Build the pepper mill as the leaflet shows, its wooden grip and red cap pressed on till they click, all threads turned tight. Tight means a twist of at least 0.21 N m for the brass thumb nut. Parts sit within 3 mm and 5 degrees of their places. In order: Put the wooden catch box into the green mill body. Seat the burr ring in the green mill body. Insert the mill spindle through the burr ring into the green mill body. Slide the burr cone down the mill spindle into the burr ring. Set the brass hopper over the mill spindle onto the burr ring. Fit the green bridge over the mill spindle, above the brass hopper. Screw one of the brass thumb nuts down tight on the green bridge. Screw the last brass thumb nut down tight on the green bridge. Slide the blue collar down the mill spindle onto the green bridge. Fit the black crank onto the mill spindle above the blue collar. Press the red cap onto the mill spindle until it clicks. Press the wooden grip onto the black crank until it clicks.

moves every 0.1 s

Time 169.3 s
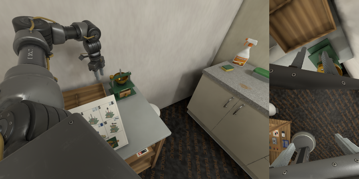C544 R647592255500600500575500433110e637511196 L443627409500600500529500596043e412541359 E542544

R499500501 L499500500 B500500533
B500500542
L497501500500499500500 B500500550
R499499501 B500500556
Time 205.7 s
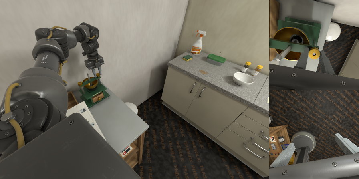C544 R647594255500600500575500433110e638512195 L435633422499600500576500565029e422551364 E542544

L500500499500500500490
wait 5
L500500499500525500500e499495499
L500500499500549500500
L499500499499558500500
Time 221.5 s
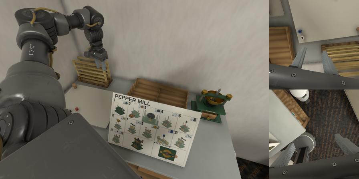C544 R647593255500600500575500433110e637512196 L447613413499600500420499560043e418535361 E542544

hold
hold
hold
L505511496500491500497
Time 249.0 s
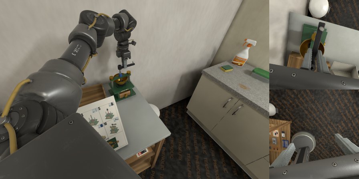C544 R647593255500600500575500433110e638512195 L483618426500600500548500412014e461539369 E542544

L500499500
hold
hold
L500500499500499500500
hold
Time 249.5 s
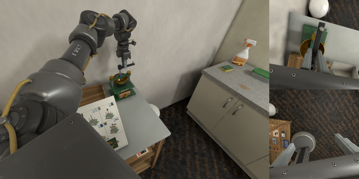C544 R647593255500600500575500433110e638512195 L483618426500600500548500412014e461540369 E542544

L499502499
L499503499
L500505500
L500505500
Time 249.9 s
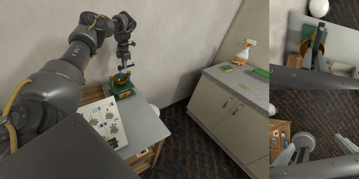C544 R647593255500600500575500433110e638512195 L483620426500600500548500412014e461541370 E542544

L500505500
L500505499
L500505499
L500506499
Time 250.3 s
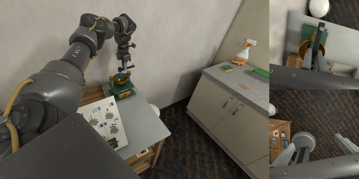C544 R647593255500600500575500433110e638512195 L483622426500600500548500412014e460542370 E542544

hold
hold
hold
L500504500
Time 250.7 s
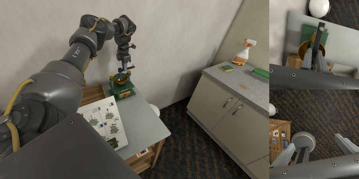C544 R647593255500600500575500433110e638512195 L483624426500600500548500412014e460543370 E542544

L500509500
L500510500
L500509500500500500513
hold
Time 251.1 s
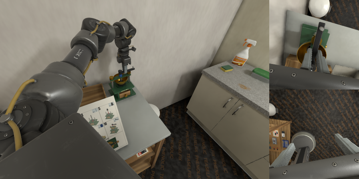C544 R647593255500600500575500433110e638512195 L483628426500600500548500412014e461545370 E542544

L500500499
hold
hold
hold
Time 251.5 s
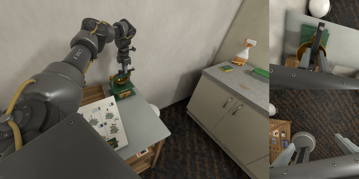C544 R647593255500600500575500433110e638512195 L483628426500600500548500412026e460546370 E542544

hold
hold
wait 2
L499483499
L498466497
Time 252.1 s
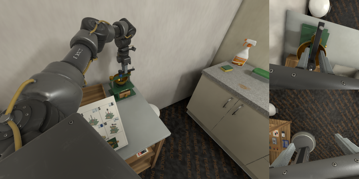C544 R647593255500600500575500433110e638512195 L483625426500600500548500412027e460544370 E542544

L495462489500499500500e479472496
L492470483500498501500e472472495
L493483488
L497495496500499500500
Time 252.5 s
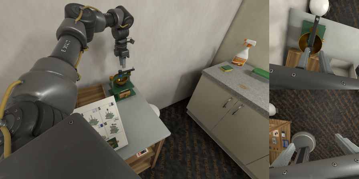C544 R647593255500600500575500433110e638512196 L480613422500600501550501413027e452534369 E542544

hold
hold
hold
hold
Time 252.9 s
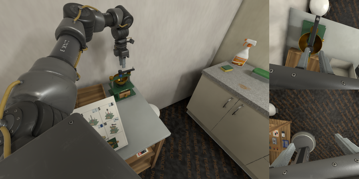C544 R647594255500600500575500433110e638512195 L480613421500600500550500414027e451534368 E542544

hold
L499500499
hold
L500500500
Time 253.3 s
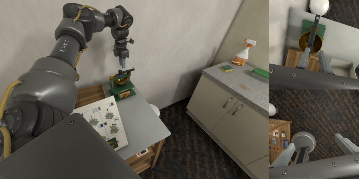C544 R647593255500600500575500433110e638512195 L480613421500600500550500414027e450534368 E542544

hold
hold
B500500502
B500500507
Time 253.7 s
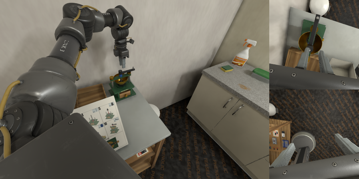C544 R647593255500600500575500433110e638512195 L480613421500600500550501414027e451534369 E542544

B500500516
B500500525
R499499502 L498500501 B500500533
L497500500 B500500540
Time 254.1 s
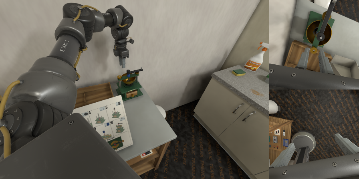C544 R647593255500600500575500433110e637512193 L480613421500600500550501414027e453534369 E542544

B500500548
R499500500 L499500500 B500500555
L499500500 B500500561
R499500501 B500500566
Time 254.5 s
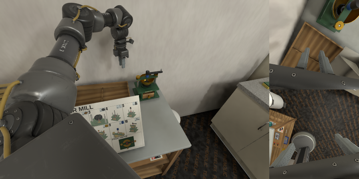C544 R647594255500600500575500433110e637512192 L479613421500600500550501414027e454534370 E542544

L498500500 B500500570
B500500574
B500500577
B500500580
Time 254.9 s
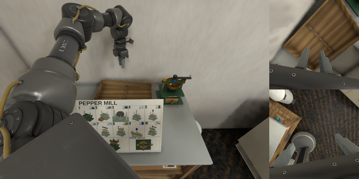C544 R647594255500600500575500433110e637512191 L479613421500600500550500414027e454534370 E542544

B500500581
B500500582
B500500582
R499499500 B500500581
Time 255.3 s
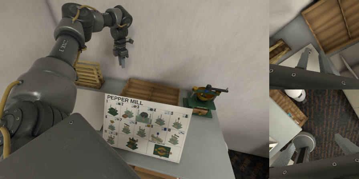C544 R647594255500600500575500433110e637512191 L479613421500600500550500414027e454534369 E542544

B500500577
B500500575
B500500572
B500500567
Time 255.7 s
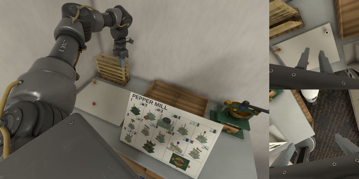C544 R647593256500600500575500433110e637512192 L479613421500600500550500414027e453534369 E542544

R500500499 B500500560
B500500555
L501499499 B500500549
R501500498 B500500542
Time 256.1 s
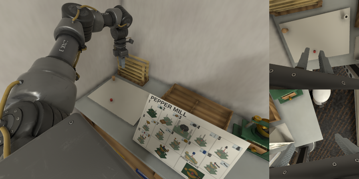C544 R647593255500600500575500433110e637512193 L479613421500600500550500414027e452534369 E542544

B500500534
L501500500 B500500525
L502500500 B500500517
R501500498 L503499499 B500500510
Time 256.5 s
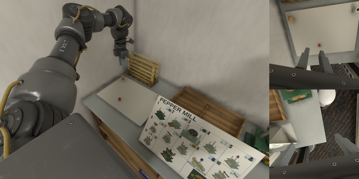C544 R647593255500600500575500433110e638512195 L480613421500600500550500414027e451534368 E542544

L502499499
hold
hold
hold
hold
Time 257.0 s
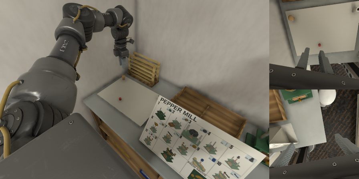C544 R647593255500600500575500433110e638512195 L480613421500600500550500414027e450534369 E542544

L498513495500500500505
L496527490500500500509
L494538486500499500500
L493545483
